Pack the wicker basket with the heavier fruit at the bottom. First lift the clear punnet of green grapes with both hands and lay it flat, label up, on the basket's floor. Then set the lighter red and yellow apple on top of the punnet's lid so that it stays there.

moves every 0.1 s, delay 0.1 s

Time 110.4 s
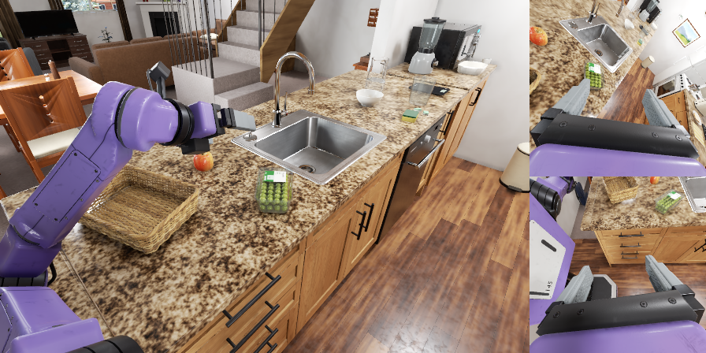C534 R562569277438563548558495581094e614556171 L483561378549544575586458469094e401596315

hold
L502504504500499501500
L504510511500499502494
L509521522500498505500
L513532533500496507496
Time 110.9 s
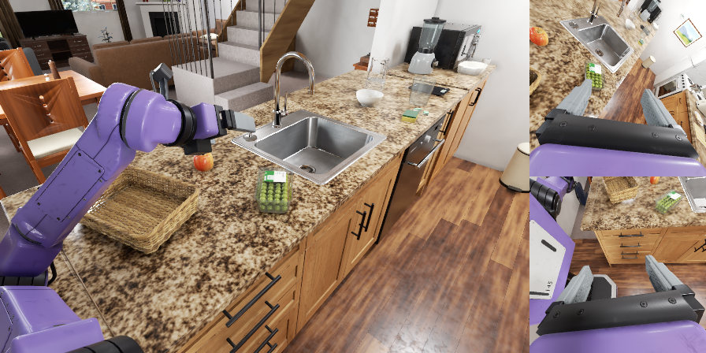C534 R562569277438563548558495581094e614556171 L484563381547545576587460470088e401596316

L517541541500495509500
L519546546500494510495
L520548548500494510500
L520548549500494510496
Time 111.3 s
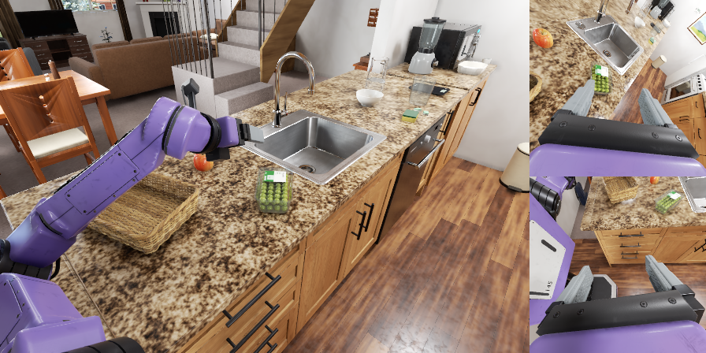C534 R562569277438563548558495581094e614556171 L489576394538550578592468475079e403591319

L520548549500494510500
L520548549500495511496
L519549549500495511500
L519548549500494511495
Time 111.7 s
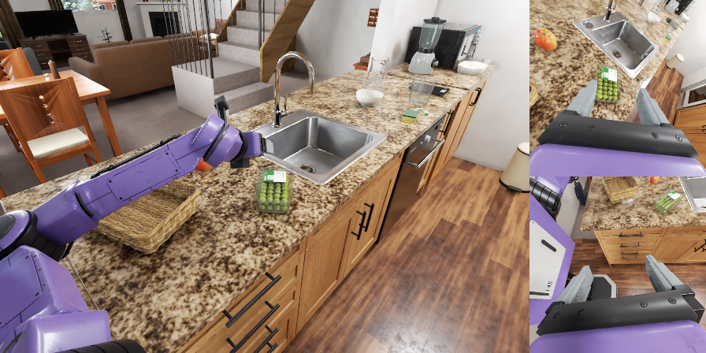C534 R562569277438563548558495581094e614556171 L496591409528554580596479481071e409582326

L519548549500494511500
L520548549501494511496
L520547548501494510500
L520547548501495510500
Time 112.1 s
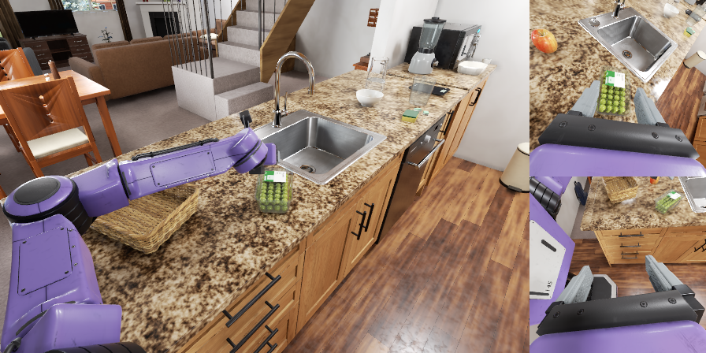C534 R562569277438563548558495581094e614556171 L501606424516557581599490487062e421572335

L518541542500495509500
L515534535500496508500
L511523523
L506513513501499503497
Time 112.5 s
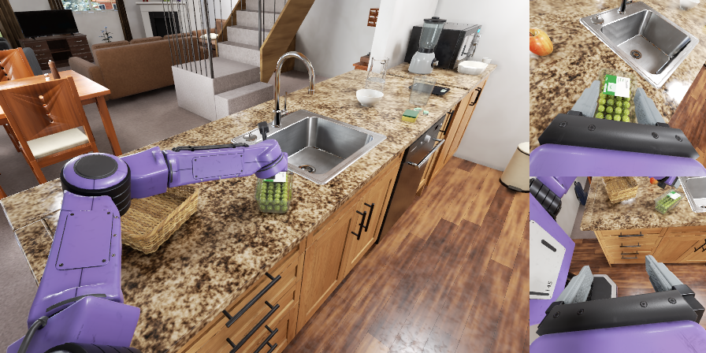C534 R562569277438563548558495581094e614556171 L506617436507558581600499492062e436568341

L503505505500500501497
L501501501500500500500
L500500500
hold
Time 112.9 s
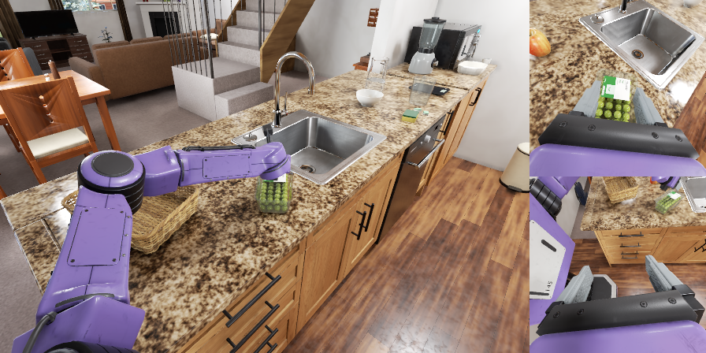C534 R562569277438563548558495581094e614556171 L507619437507558581600500492059e439568342

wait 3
L500502508501500500500
L501505518502500500500
L502510533504500500500
L502514545505500500500
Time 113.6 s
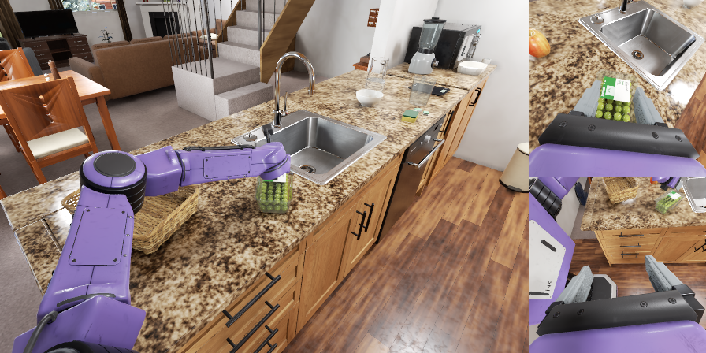C534 R562569277438563548558495581094e614556171 L507619440507557582600500492059e442569343

L503517554506500499500
L503519557506500499500
L502521553505500499500
L502523544505500500500
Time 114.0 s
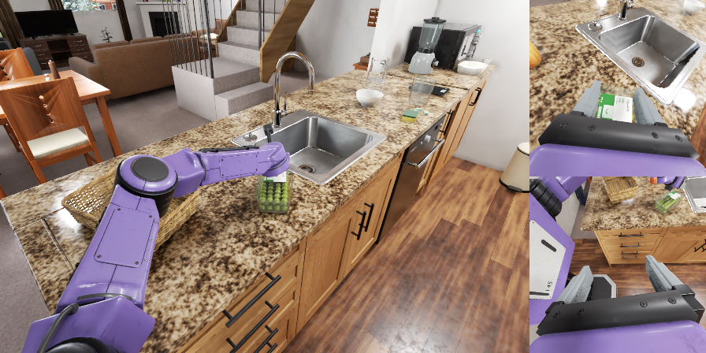C534 R562569277438563548558495581094e614556171 L508625456507552585600500492059e456575346

L501523530
L501521518
L500516509
L500511503
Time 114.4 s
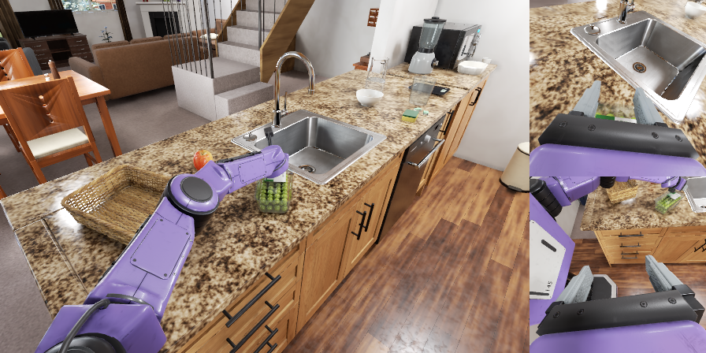C534 R562569277438563548558495581094e614556171 L508632466506550586600500492059e468584345

L499506498500500499500
L497503492499500500500
L494502483496500500500
L490502474493500500500
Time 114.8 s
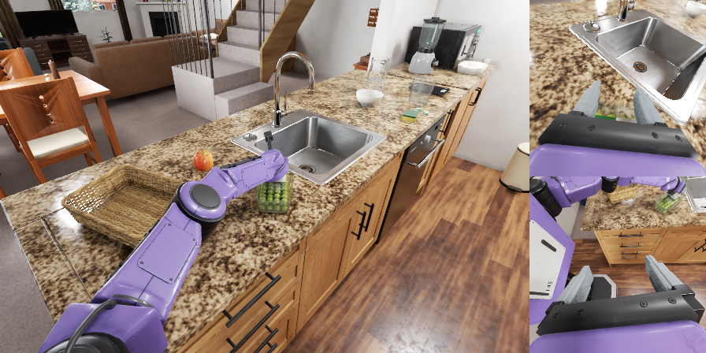C534 R562569277438563548558495581094e614556171 L508634465507550586600500492059e466583346

L486502465490498500500
L482503460488496501500
L479503458487492501500
L478503459487490500500
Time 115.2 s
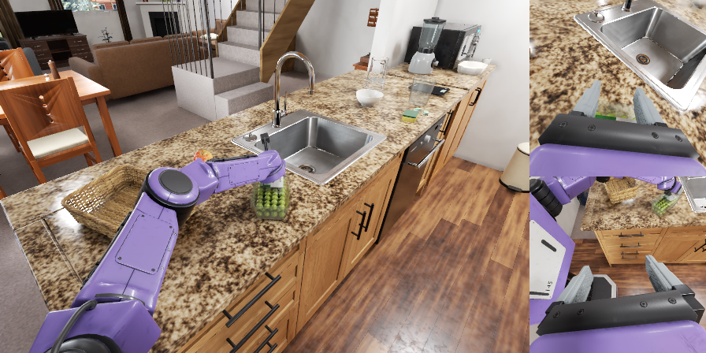C534 R562569277438563548558495581094e614556171 L504634455505558582600500495059e453576346

L480503465489489500500
L484503473491490500500
L490502483
L494502491
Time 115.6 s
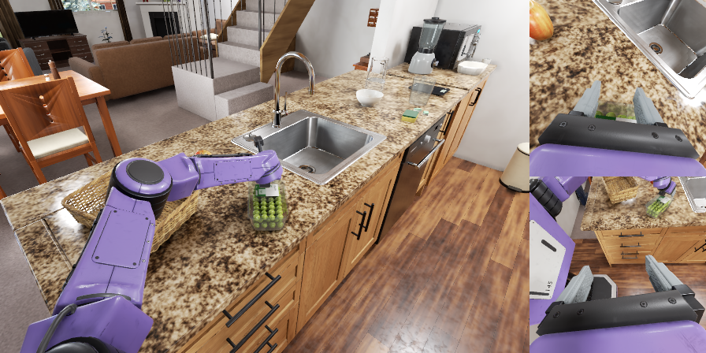C534 R562569277438563548558495581094e614556171 L498635445496566575600499505059e446572345

hold
hold
hold
L498502496499498500500
L495502492498496500500
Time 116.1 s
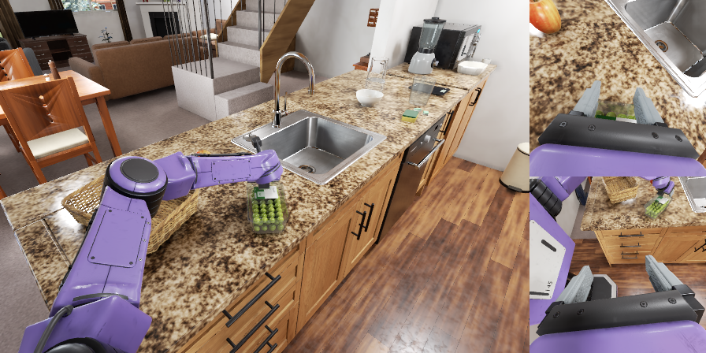C534 R562569277438563548558495581094e614556171 L497635444495567574600500507059e445572345

L491503483495492500500
L486503475494489499500
L484503467494486499500
L482503461496484499500
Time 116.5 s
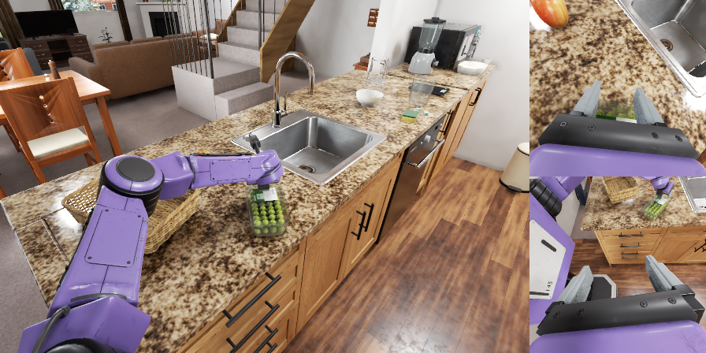C534 R562569277438563548558495581094e614556171 L494635439490570570599500515059e442570344

L483502457498482500500
L484502455499482500500
L487502456499482500500e488498496
L490501460499484500500
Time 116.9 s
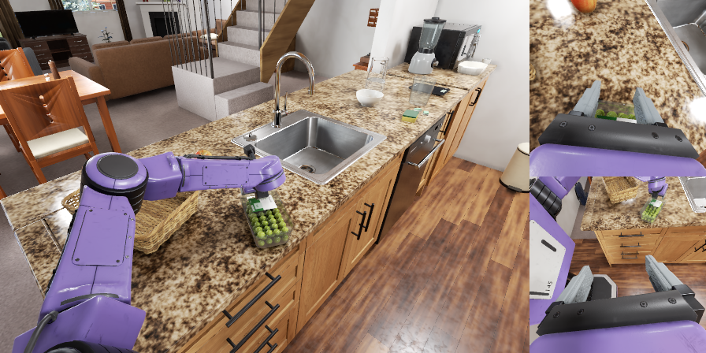C534 R562569277438563548558495581094e614556171 L490635426478572566595499532059e437569342

L493501469499488500500
L495499479
L497492489499496501500
L497482495499498501491
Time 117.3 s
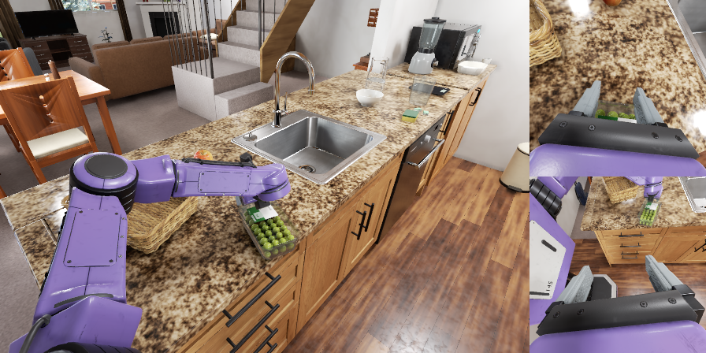C534 R562569277438563548558495581094e614556171 L487635417471572563590499543059e435568341

L499466492
L500455485500499500495
L501455481
L501462482
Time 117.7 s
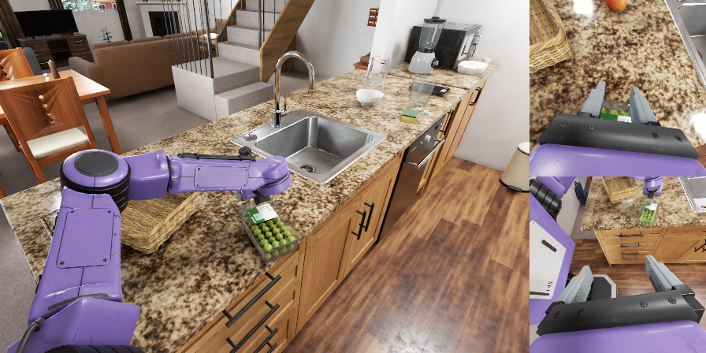C534 R562569277438563548558495581094e614556171 L487625414469572562590500544045e432565339

L500476488
hold
hold
hold
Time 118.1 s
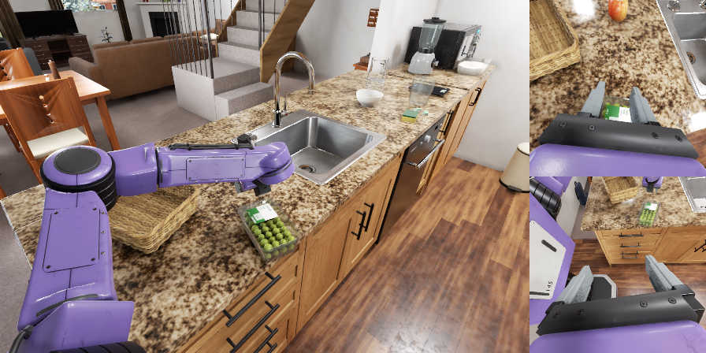C534 R562569277438563548558495581094e614556171 L487618410469572562590500545045e430564338

L500499500
hold
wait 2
L491500504500497501500
L480501509499493501497
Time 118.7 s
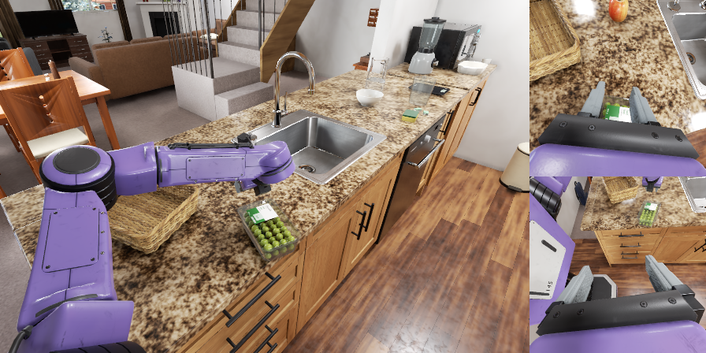C534 R562569277438563548558495581094e614556171 L487617410469572562589500545045e430564338

L463502516498487503500
L450503522497482504500
L440504526496478505500
L435504528496477505495
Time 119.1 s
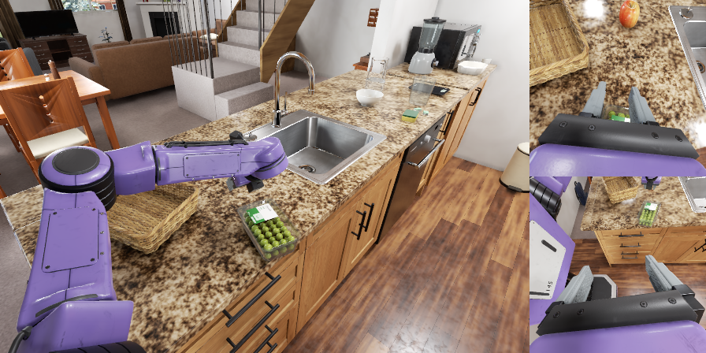C534 R562569277438563548558495581094e614556171 L476618415459572556583503556042e430564338

L434503528496476505500
L433503528497476505500
L434503527497476505500
L437502526497476505497
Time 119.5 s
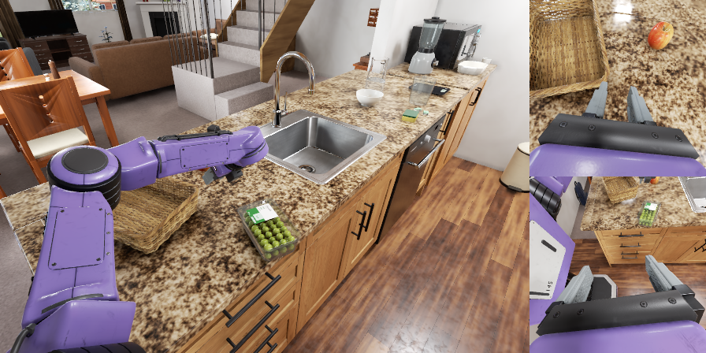C534 R562569277438563548558495581094e614556171 L456619424444572540566510575037e434564340

L446502522497480504500
L458501518498484503500
L474500511499490502500
L486500506
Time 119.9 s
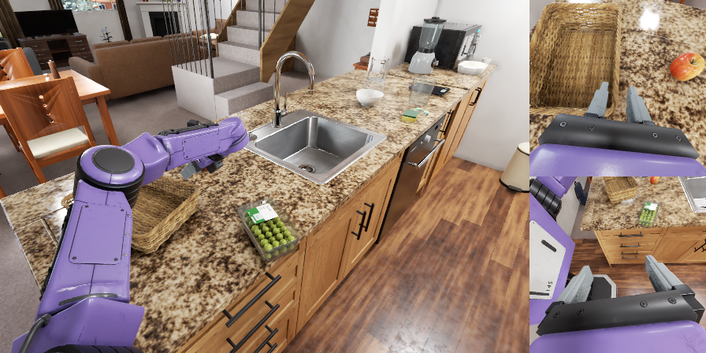C534 R562569277438563548558495581094e614556171 L440620430434571525548515586034e441566342

hold
hold
hold
hold
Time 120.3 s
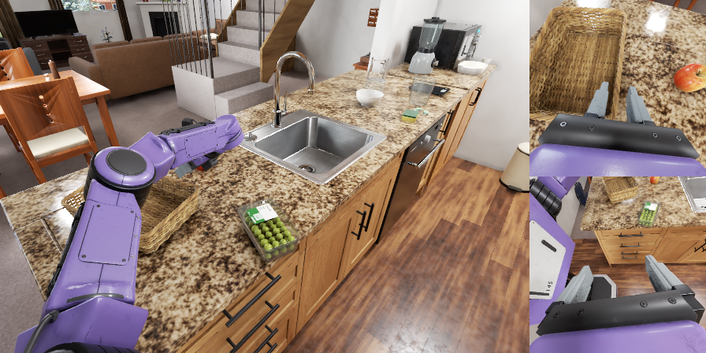C534 R562569277438563548558495581094e614556171 L438620431433570523545515588034e442567343

L497505501
L493512502
L487523504500499500500
L483531505500498500500
L480533506
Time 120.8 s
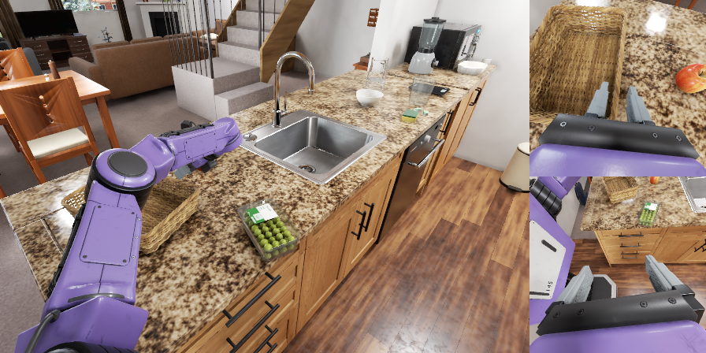C534 R562569277438563548558495581094e614556171 L435624432432570522545516588034e442570344

L480529506
L483521505
L487514504
hold
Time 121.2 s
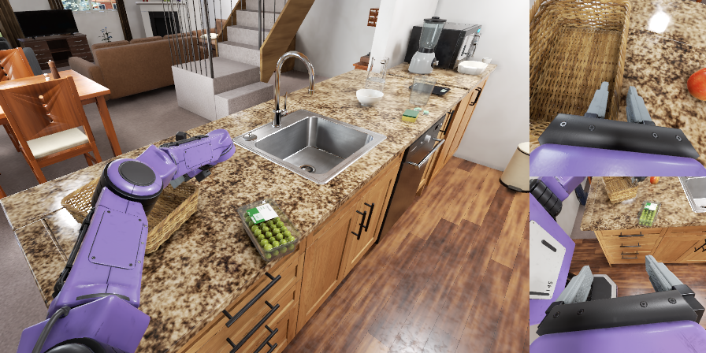C534 R562569277438563548558495581094e614556171 L430633434432570521544516589034e443574344

hold
L499501500
hold
L500500500500500500466
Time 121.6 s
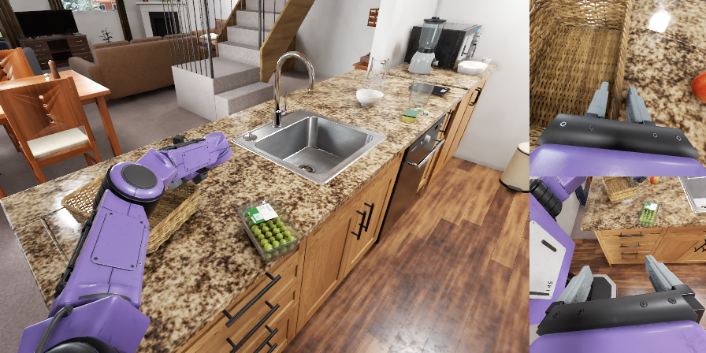C534 R562569277438563548558495581094e614556171 L428634434432570521544516588034e443575344

hold
L500500500
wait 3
L499500501500503500500
L498500503500506500500
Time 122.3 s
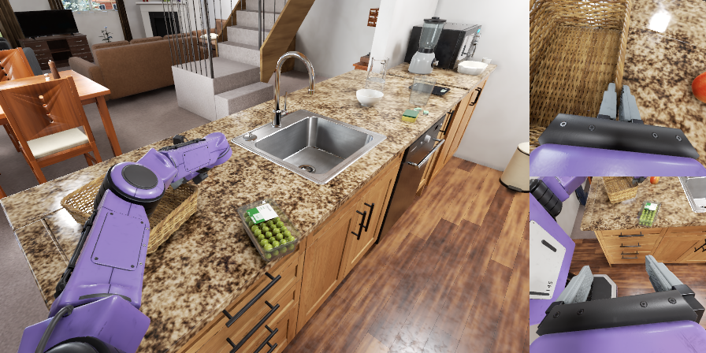C534 R562569277438563548558495581094e614556171 L428634434432570521544516589012e443575344

L497500506501512500500
L495500510501517500500
L494500512501522500500
L494500513500525500500
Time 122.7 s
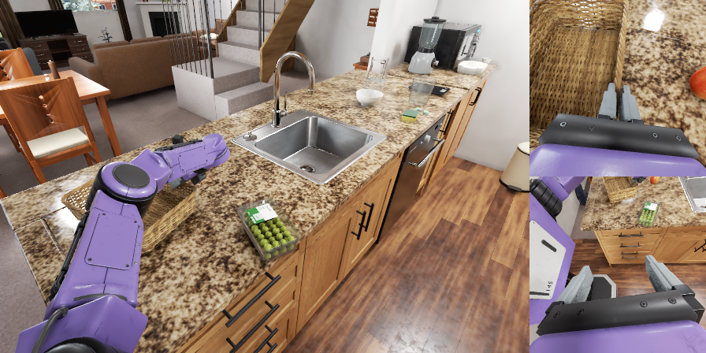C534 R562569277438563548558495581094e614556171 L427634436434570529554516583012e437574343

L495500513500526499500
L495500514500526499500
L496500514501527499500
L496500514501527499500
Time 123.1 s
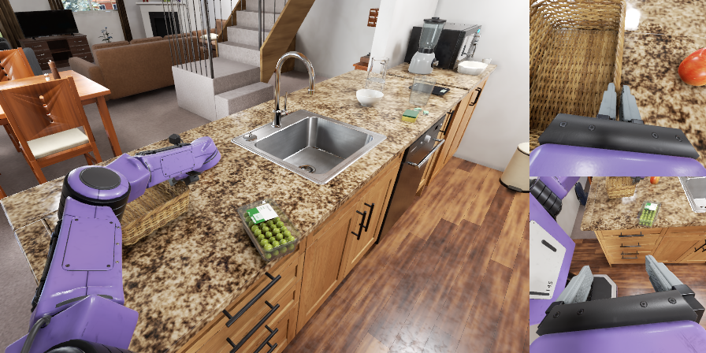C534 R562569277438562548558495581094e614556171 L426634440444570545573517566012e427574339

L496500513501527499500
L496500513501528499500
L496500513500528499500
L496500512500527499500
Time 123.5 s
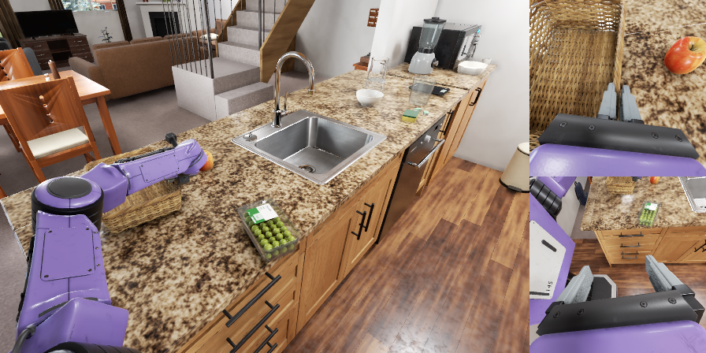C534 R562569277438562548558495581094e614556171 L424634444458569558588517544012e419577334

L497500512500527499500
L497500511500527499500
L497500511500527499500
L496500511500527499500
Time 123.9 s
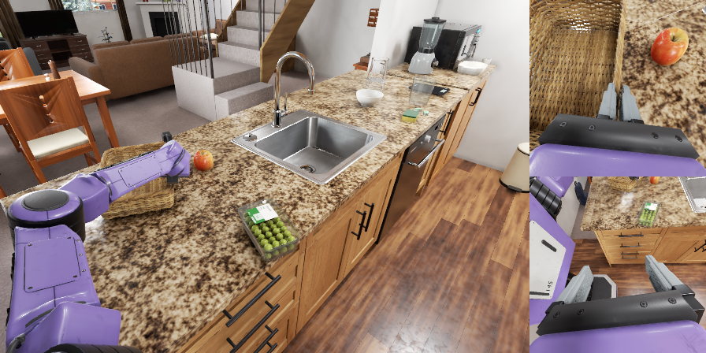C534 R562569277438563548558495581094e614556171 L423634448476570568597517517012e414580331

L496500511500527499500
L496501511500527499500
L496501510500527499500
L498500509500527499500
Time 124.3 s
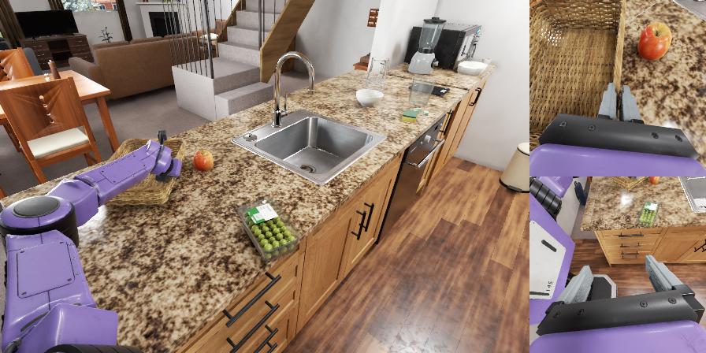C534 R562569277438563548558495581094e614556171 L422634451495570571598516491012e413581330

L501500507500524499500
L506500505500519499500
L511500502500516499500
L514499499500513499500
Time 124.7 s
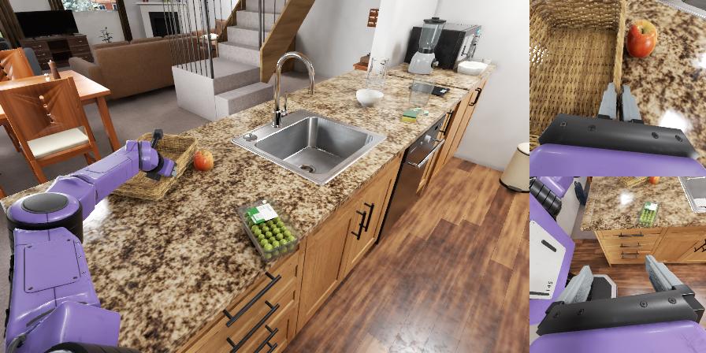C534 R562569277438563548558495581094e614556171 L422634453512570570593516468012e416580332

L515499496500512499500
L516500495499512499500
L515500495499511499500
L513500495499510499500
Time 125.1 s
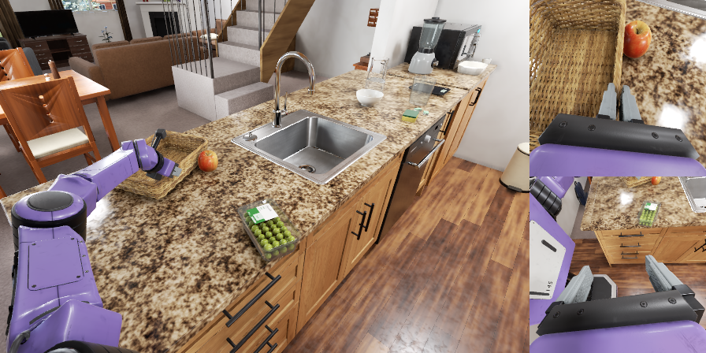C534 R562569277438563548558495581094e614556171 L426634452520569569589516457012e416580332

L512500496499509500500
L509500497499507500500
L507500497
hold
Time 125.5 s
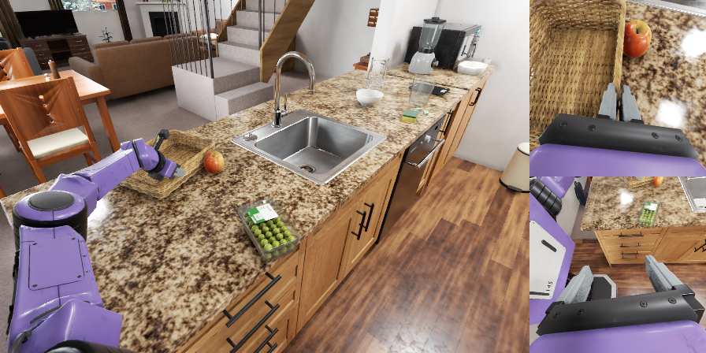C534 R562569277438563548558495581094e614556171 L429634452526570567585516450012e416580332

L502500498499502499500
hold
hold
hold
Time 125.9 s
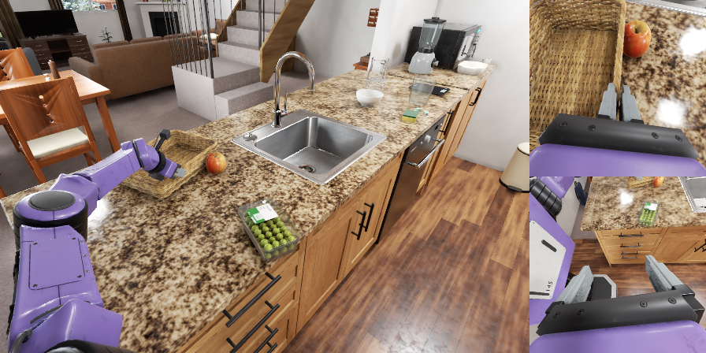C534 R562569277438563548558495581094e614556171 L429634452526570567585516450012e416580332

hold
L504500498499503499500
L506500497499505499500
L511500495499509499500
L514500493499512499500
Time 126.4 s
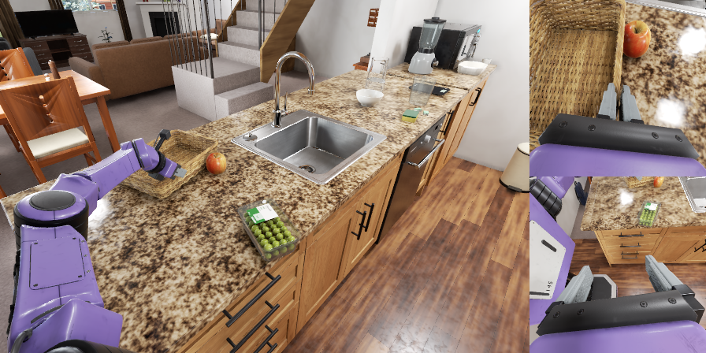C534 R562569277438563548558495581094e614556171 L430634451528569566583516447012e416580332

L517500491499515500500
L518500490499515500500
L519500489499517500500
L520500488499518500500
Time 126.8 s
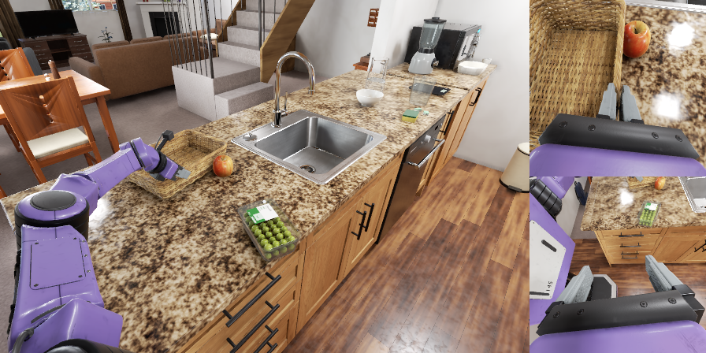C534 R562569277438563548558495581094e614556171 L435634449537569562575517436012e417580333

L520500487499518500500
L519500486499518499500
L518500485499517499500
L517500485499518499500
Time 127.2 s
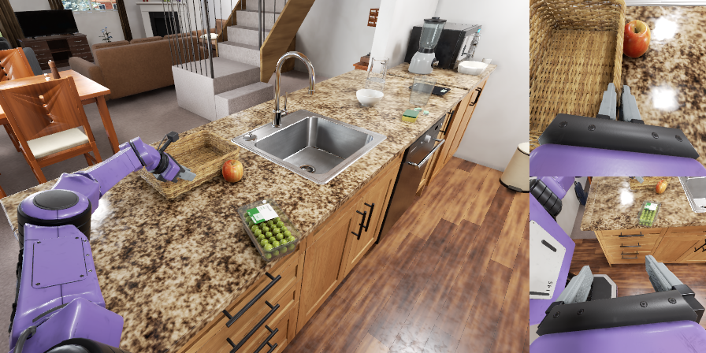C534 R562569277438563548558495581094e614556171 L440634445547569554563517424012e417580333

L517500485499517500500
L516500484498518500500
L514500485498516500500
L512500485498515500500
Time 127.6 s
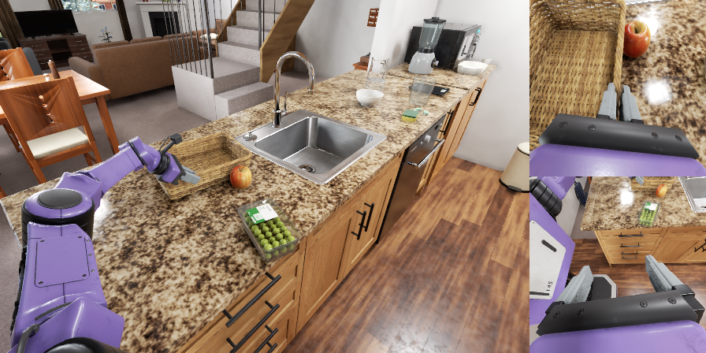C534 R562569277438563548558495581094e614556171 L445634441556569545549516414012e418580334

L511500486499513500500
L508500489499510500500
L505500493499506500500
hold
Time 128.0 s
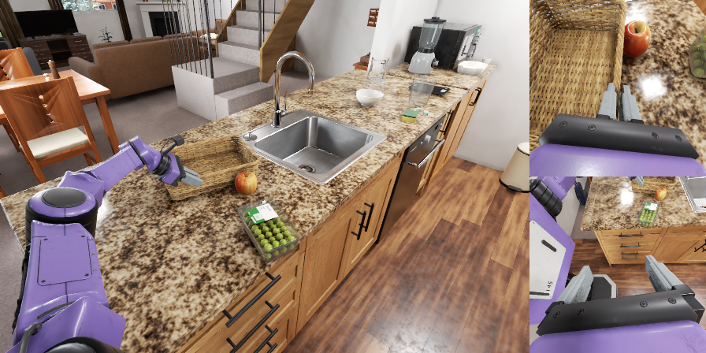C534 R562569277438563548558495581094e614556171 L447634438561569539539516409012e419580334

hold
L501500498
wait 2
L500500497499499500500
L499500496499495500500
L497501494499489500500
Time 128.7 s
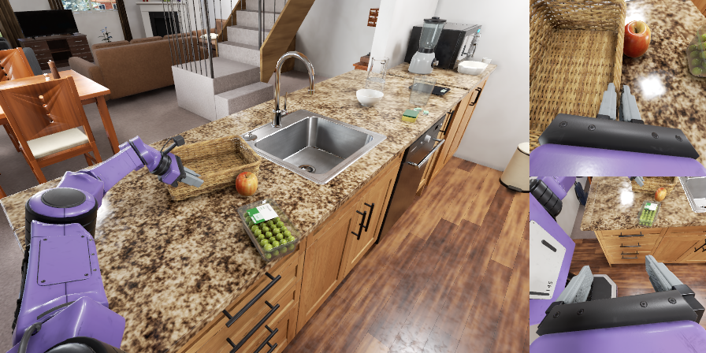C534 R562569277438563548558495581094e614556171 L447634437560570539540516410012e418580333

L496501492499484500500
L494501490499479500500
L494501490499476500500
L494500490500474500500
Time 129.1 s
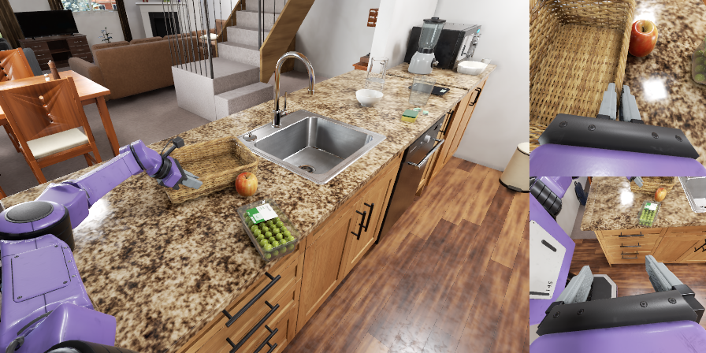C534 R562569277438562548558495581094e614556172 L446634435552571548556515418012e408583326

L494500490501473500500
L495500488501473499500
L496500487501473499500
L497500486501473499500e486499482
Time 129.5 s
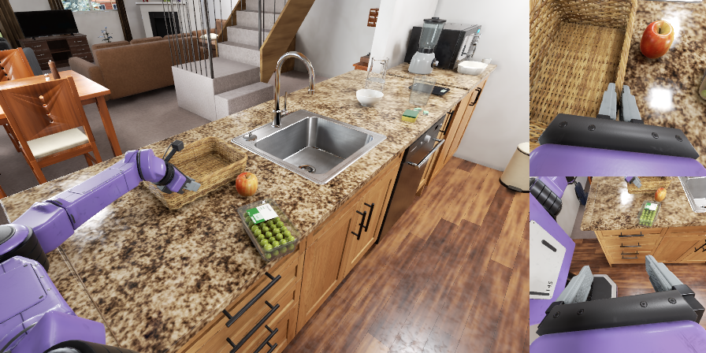C534 R562569277438563548558495581094e614556171 L445634431536571561576516437012e401587318

L497500485501474499500e488497484
L498500483501474500500e491496488
L499500482500474500500e493501489
L500500481500473500500e496500494
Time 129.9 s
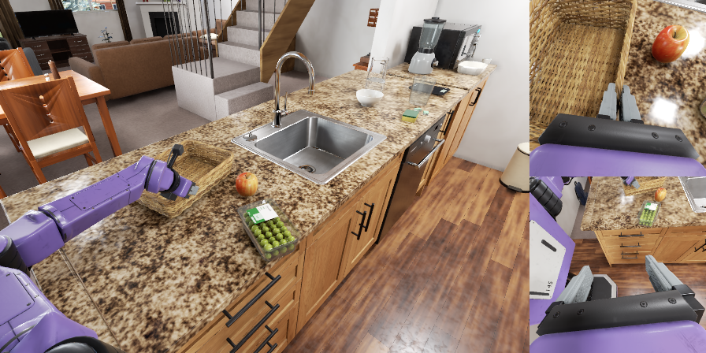C534 R562569277438563548558495581094e614556171 L444634426518570569590516460012e398587313

L501500480500473500500
L502500479501472500500
L503500477501473500500
L505500476501473500500
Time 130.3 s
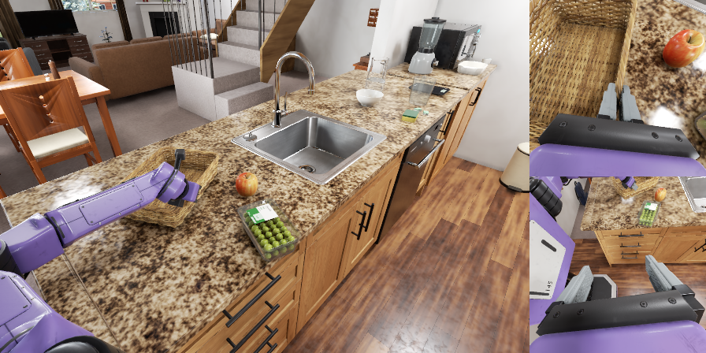C534 R562569277438563548558495581094e614556171 L445634420498570571598516487012e398586313

L506500474501473500500
L507500473500473500500
L509500471500473499500
L511500469500473499500
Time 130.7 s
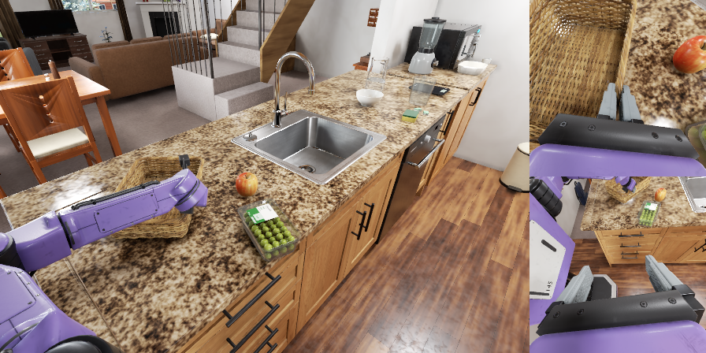C534 R562569277438563548558495581094e614556171 L446634412479570568598516514012e400585315

L513500466500473500500
L516500464500473500500
L518500462500473500500
L521500460500473500500
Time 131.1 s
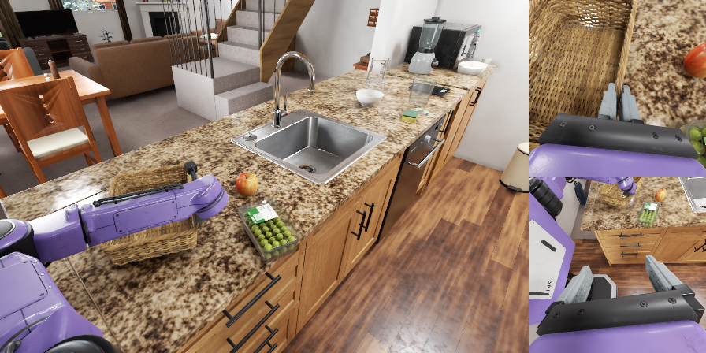C534 R562569277438563548558495581094e614556171 L451634402461570560590515541012e404584321

L523500457500473500500
L526500454500473500500
L530500451500473500500
L533500449499474500500
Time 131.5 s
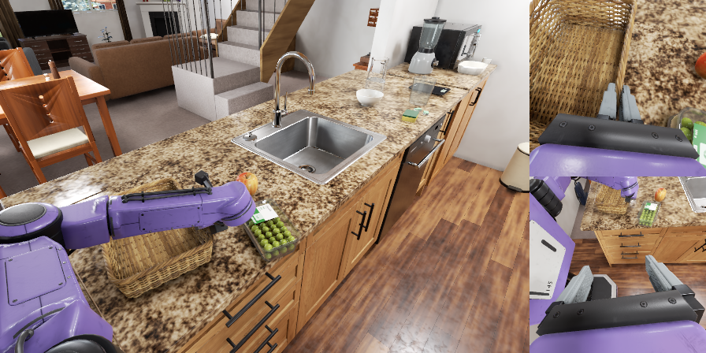C534 R562569277438563548558495581094e614556171 L458634388446570547575515564012e412581329

L536500447499475500500
L539500447499480500500
L541500447499485500500
L540500450e539481519
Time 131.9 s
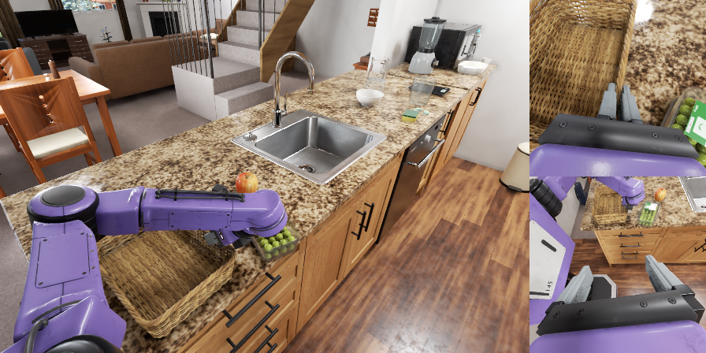C534 R562569277438563548558495581094e614556171 L469634373437570534559515580012e423579337

L537500454e537481516
L532500461e535482513
L527500468e530486510
L521500476e524489507
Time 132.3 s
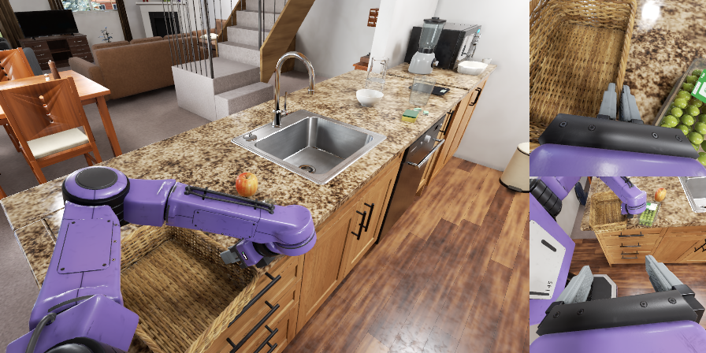C534 R562569277438563548558495581094e614556171 L480634360436570531556515581012e434573342

L515500483
L509500489
hold
hold
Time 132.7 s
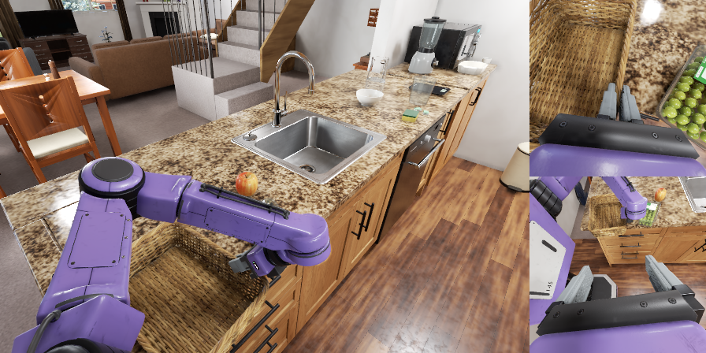C534 R562568277438563548558495581094e614556171 L483634356436570531556515581012e438571343

hold
hold
L500500500500499500522
hold
hold
